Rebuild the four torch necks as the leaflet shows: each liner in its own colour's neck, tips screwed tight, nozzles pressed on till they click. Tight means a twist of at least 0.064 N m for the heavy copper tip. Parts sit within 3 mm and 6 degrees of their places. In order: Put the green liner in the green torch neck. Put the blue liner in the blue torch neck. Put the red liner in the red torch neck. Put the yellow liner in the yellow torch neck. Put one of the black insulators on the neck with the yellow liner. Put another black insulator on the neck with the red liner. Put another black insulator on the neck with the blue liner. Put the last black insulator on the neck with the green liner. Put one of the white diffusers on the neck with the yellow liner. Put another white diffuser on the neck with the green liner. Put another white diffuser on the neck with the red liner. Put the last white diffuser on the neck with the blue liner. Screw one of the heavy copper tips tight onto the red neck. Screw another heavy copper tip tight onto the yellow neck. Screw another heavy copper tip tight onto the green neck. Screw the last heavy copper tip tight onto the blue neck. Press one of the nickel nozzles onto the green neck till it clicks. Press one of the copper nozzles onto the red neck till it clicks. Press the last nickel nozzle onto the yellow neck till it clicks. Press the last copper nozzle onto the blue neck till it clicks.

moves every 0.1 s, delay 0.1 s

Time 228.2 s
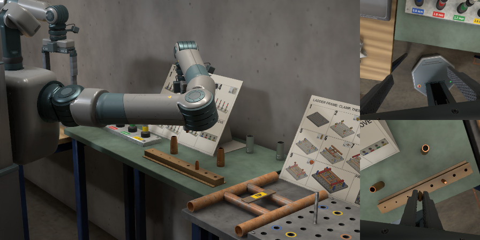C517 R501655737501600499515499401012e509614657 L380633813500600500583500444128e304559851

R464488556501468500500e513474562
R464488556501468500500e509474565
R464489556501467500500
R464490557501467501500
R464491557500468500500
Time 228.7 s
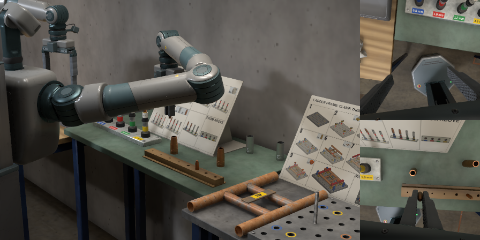C517 R485650762500600500561499421012e515602685 L380633813500600500583500444128e304559851

R464491557500468500500e495483570
R463492556501468500500e490485570
R463492556501467500500e487487567
R464493556501467500500e484492567
R464495557501468500500e481494566
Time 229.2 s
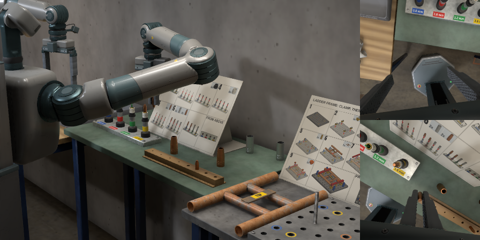C517 R470646787500600499592500460012e512594716 L380633813500600500583500444128e304559851

R464497557501468500500e478498565
R464499557501468500500e475500563
R465504555501468500500e474505560
R467510551501469500500e474509555
R475516539501474500500e480512541
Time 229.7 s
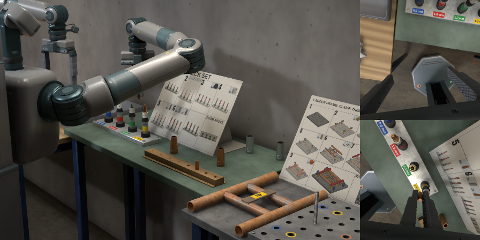C517 R454646813500600499600500509012e502593745 L380633814500600500583500444128e304559851

R485519524501481500500
R494513510501489500500
R498506502
R500501499501499500500
hold
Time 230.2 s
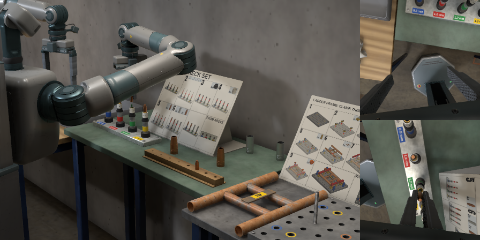C517 R447652824500600499593500536012e497597756 L380633814500600500583500444128e304559851

hold
hold
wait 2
R501499498
hold
hold
